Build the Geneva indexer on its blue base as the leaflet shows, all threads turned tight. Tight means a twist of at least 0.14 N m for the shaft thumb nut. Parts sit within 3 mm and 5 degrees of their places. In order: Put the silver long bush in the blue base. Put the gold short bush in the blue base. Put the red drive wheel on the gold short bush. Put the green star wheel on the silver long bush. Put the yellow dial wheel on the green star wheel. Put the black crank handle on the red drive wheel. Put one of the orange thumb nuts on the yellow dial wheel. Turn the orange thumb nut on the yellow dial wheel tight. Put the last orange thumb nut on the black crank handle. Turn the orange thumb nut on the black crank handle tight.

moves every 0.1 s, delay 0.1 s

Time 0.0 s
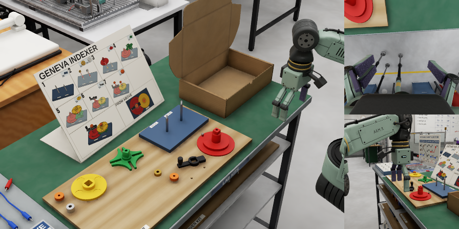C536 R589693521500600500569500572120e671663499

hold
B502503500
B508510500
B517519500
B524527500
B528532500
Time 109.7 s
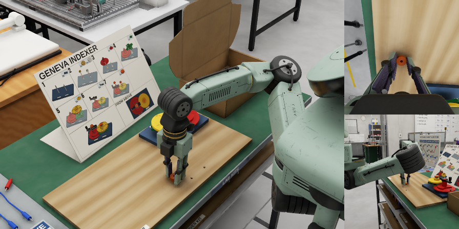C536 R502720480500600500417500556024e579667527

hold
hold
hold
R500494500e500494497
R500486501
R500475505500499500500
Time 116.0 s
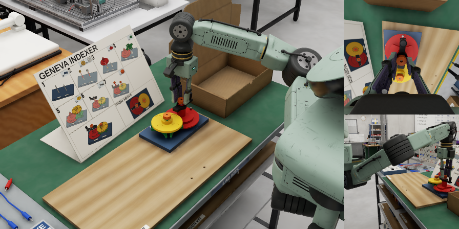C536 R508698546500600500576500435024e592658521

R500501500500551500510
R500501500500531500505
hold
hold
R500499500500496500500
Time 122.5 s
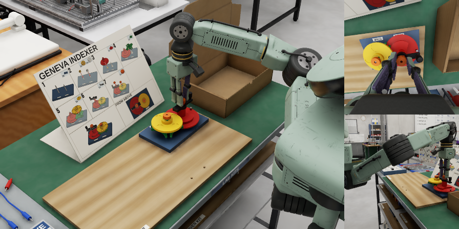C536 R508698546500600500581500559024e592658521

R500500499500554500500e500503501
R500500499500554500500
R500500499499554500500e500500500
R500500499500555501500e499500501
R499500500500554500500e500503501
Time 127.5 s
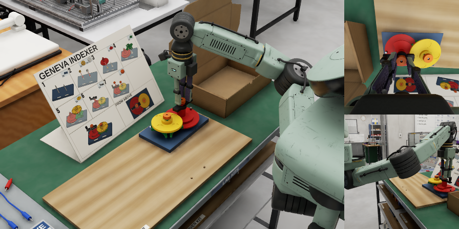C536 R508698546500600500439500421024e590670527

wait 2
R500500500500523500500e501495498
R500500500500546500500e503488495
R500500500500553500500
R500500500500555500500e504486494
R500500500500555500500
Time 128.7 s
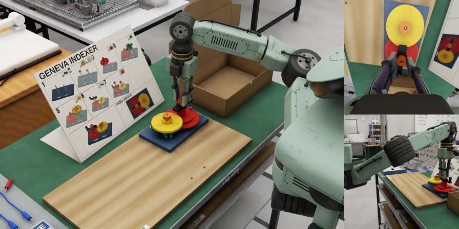C536 R507698546500600500421500561024e592659522

R500500500500555500500e500501501
R500500500500555500500
R500500500500555500500e500503502
R500501499500554500500
R500500499500555500500e499502501
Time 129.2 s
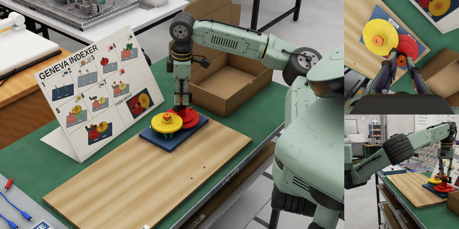C536 R507698546500600500511500599024e592658522

R500500499500555500500
R500500500500554500500e500502501
R500501499500555500500
R500501499500554500500e501499499
R500501499500555500500e501499499
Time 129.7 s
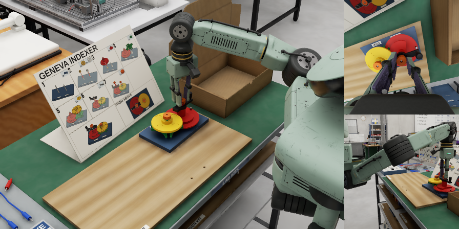C536 R508699546500600500591500542024e592658521

R500500500500554500500e500502501
R500500500500554501500
R500500500500555501500e500502501
R499501500500555500500e500503501
R499500500500555500500
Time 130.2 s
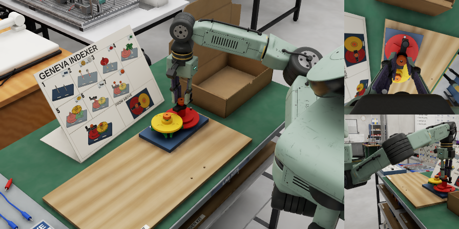C536 R508699546500600500583500444024e592658521

R500501500500550501510
R500500500500532500505
R500500500500511500500
hold
R500500500500496500500
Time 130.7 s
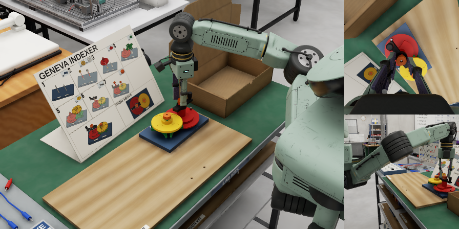C536 R507699546500600500527500404029e592655520

R500500500500477500500e499505503
R500500500500456500500
R500500500500448500500e498515508
R500500500500446500500
R499500500500445500500e497515507
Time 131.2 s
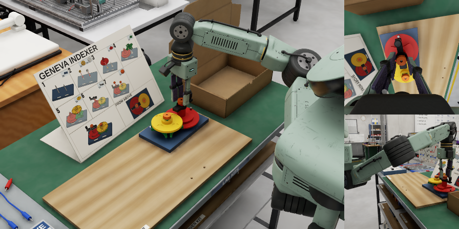C536 R508699546500600500573500431029e592660522

R499501500500445500500
R500501500500446500500e497513506
R500500500500445500500e498509504
R500500500501446500500e500499500
R500500500501446500500e500500500
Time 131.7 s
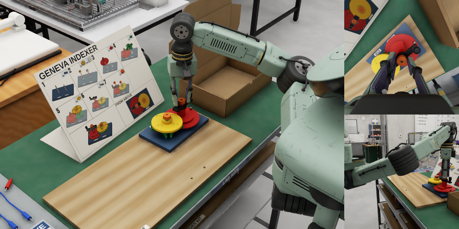C536 R507699546500600500596501527029e591667526

R500500500500445500500e499499500
R500500500500445499500e499500500
R500500500500445500500e498502501
R500500499500446500500e500498499
R500500500500446500500e500500500
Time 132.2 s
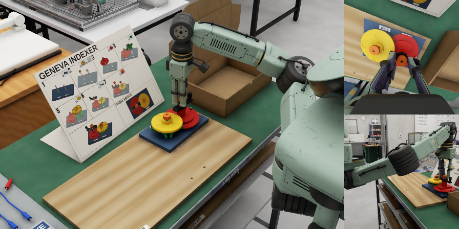C536 R507699546500600500526500596029e590667526

R500499500500445500500e500498499
R500500500500445500500e501498499
R500500500500445500500e499505502
R500500500500445500500e500499500
R500501500500447500500e501498499
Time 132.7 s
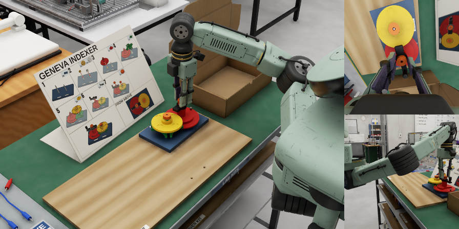C536 R507699546500600500430500572029e590667526

R501500500500446500500e500502501
R500500500500445500500e502499499
R500500500500446500500e500501500
R500500500500446500500e500501500
R500500500500445500500e500500500
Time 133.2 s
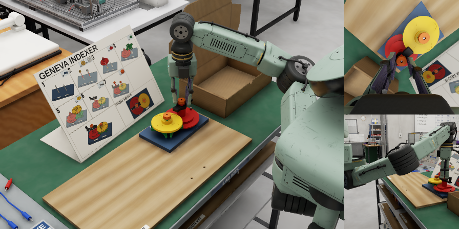C536 R508699546500600500405500468029e590667526

R500500500500449500500e500503501
R500500500500468500500
hold
hold
R500500500500500500488
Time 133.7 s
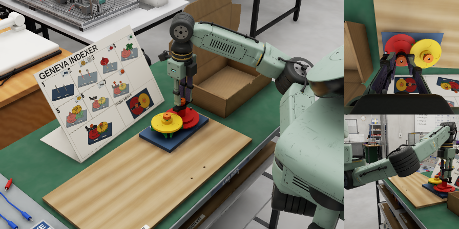C536 R507699546500600500439500421029e590668526

hold
hold
hold
hold
hold
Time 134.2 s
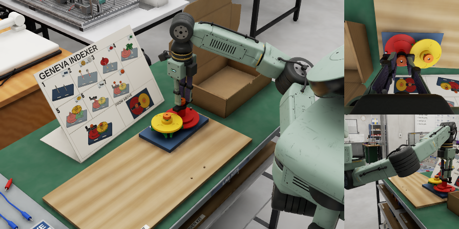C536 R508699546500600500439500421024e590668526

R500500500500500500504
hold
hold
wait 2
R500500500500523500500
R500500500500546500500e504488495
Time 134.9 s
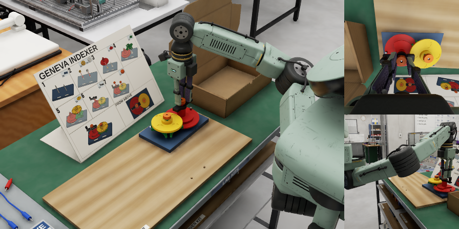C536 R508699546500600500439500421024e590668526

R500500500500554500500
R500500500500555500500e504484493
R500500500500554500500
R500500500500555500500e501483492
R500500500500554500500
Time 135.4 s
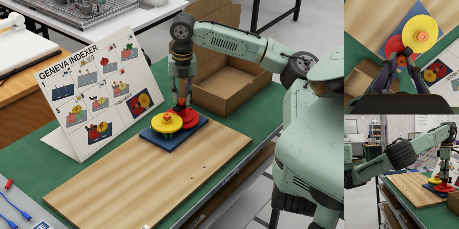C536 R507699546500600500400500504024e592662523

R500500500500555500500e500494497
R500500500500554500500e500499500
R500500500500555500500e499503502
R500500500500555500500
R500500500500555500500e499500500
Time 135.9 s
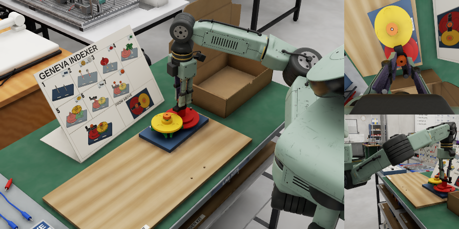C536 R507699546500600500451500587024e592658522

R500500500500556500500
R500500500500555500500e499502501
R500500500500554500500
R500500500500554500500e500503502
R500500499500555500500
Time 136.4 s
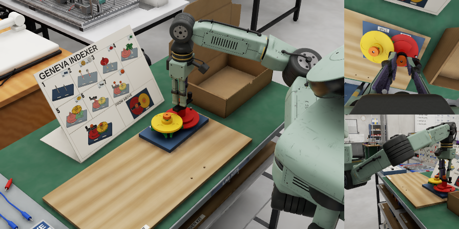C536 R508699546500600500550500587024e592658521

R500500500500554500500e501499499
R500500500500555500500e500499499
R500500500500554500500e500502501
R500500500500555500500e500501500
R500500500500555500500e500502501
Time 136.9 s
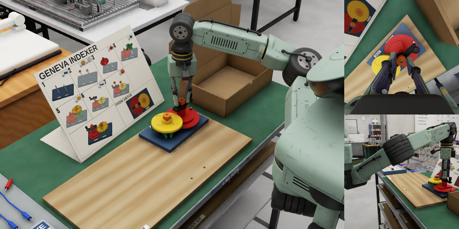C536 R508699546500600500600500502024e592658521

R500500500500554500500e500500500
R500500500500555500500
R500500500500556500500e500500500
R500500500500550500510
R500500500500532500505
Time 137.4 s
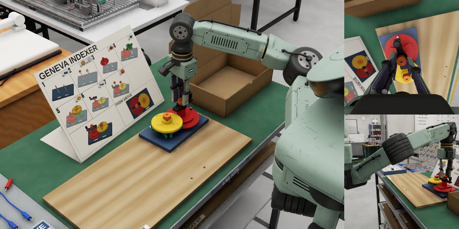C536 R508699546500600500553500415024e592658521

R500500500500511500500
hold
R500500500500496500500
R500499500500477500500
R499500499500457500500e499513506
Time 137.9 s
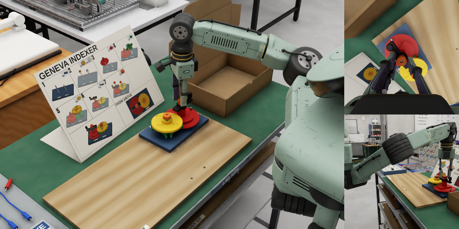C536 R508699546500600500529500404029e592657521

R499501500500447500500
R500500500500446500500e498515507
R500500500500446500500
R500500500500445500500e497514506
R500500500500446500500e497509504
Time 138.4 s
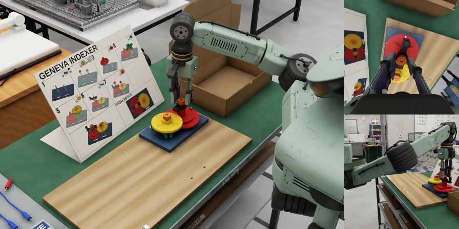C536 R507699546500600500594500467029e591665525

R500500500500445500500e500499500
R500500500500446500500
R500500500500445500500e500500500
R500501500500445500500e499497499
R500500500501445500500e500498499
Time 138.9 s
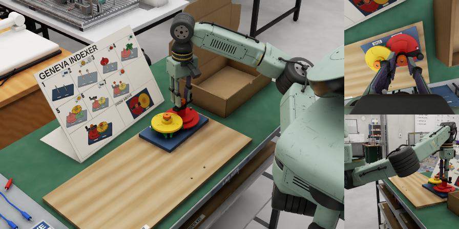C536 R507699546500600499578501563029e590668526

R500500500500445500500e501498499
R500500500500446500500e500500500
R500499500500445500500e500499500
R500500500500445500500e500499500
R500500500500445500500e499503501
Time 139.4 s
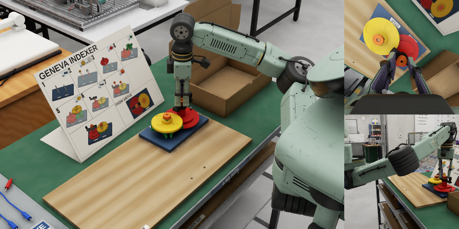C536 R507699546500600500486500599029e591667526

R500500500500446500500e500499499
R500500500500446500500e500500500
R500500500500446500500e500503501
R500501500500444500500e501498499
R500500500500445500500e501500500
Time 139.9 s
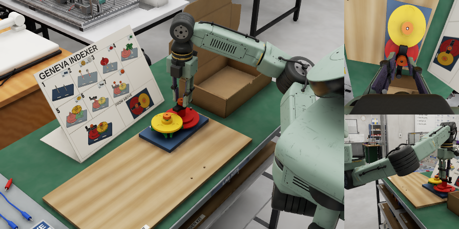C536 R507699546500600500408500539029e590668526

R500499499500445500500e501497499
R500500500500445500500e502499499
R500500501500445500500
R500500500500450500500e498512504
R500501500500468500500
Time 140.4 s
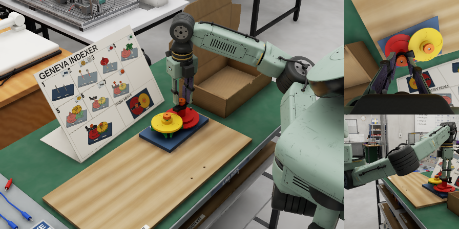C536 R508699546500600500419500441029e590668526

R501500500500489500500
hold
R500500500500500500488
hold
hold
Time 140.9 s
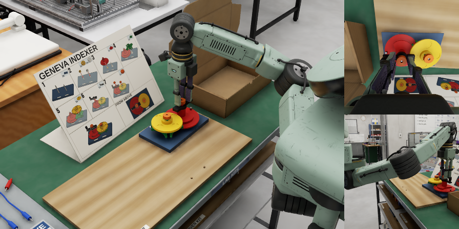C536 R508699546500600500439500421029e590670527

hold
hold
hold
R500500500500500500504
hold
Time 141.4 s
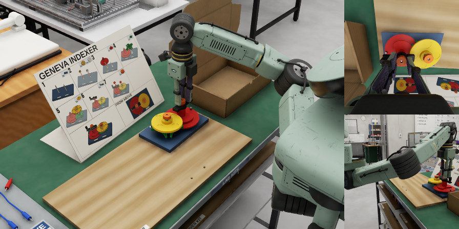C536 R508699546500600500439500421024e590670527

hold
hold
hold
R500500500500522500500e502494498
R500500500500543500500
R500500500500550500500e504488495
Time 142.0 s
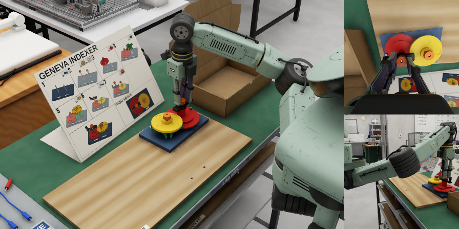C536 R508699546500600500417500444024e590668526

R500500500500550500500
R500500500500550500500e503485493
R500500500500552500500
R500500500500551500500e503485493
R500500500500550500500
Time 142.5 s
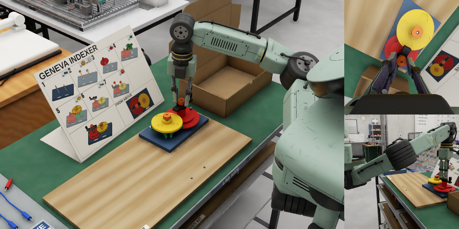C536 R507699546500600500404500526024e592662523

R500500500500551500500
R500500500500550500500e500497498
R500500500500550500500
R501500500500551500500e500502501
R501500500500552500500
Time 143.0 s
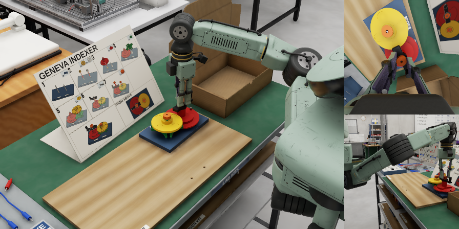C536 R507699546500600500465500594024e592658521

R500500500500552500500e500502501
R500500500500551500500
R500500500500550500500e500503502
R500500499500551500500
R500500499500551500500e500501500
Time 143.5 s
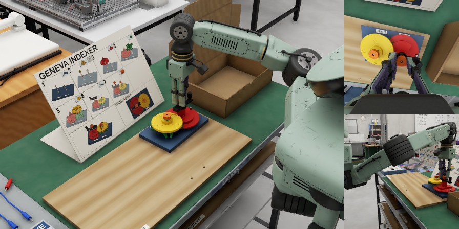C536 R507699546500600500557500582024e592658522

R500500499500551500500e500501500
R500500499499550500500
R500500499500549500500e500501501
R500500499500545500500
R500500499499538500500
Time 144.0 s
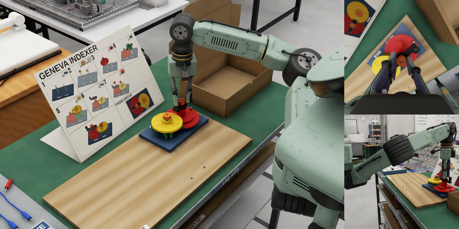C536 R508699546500600501600500503024e592658522

R500500500500532500500e499504502
R500500500500527500500
R500500500500521501500
R500500500500511500500
R500500500500504500500
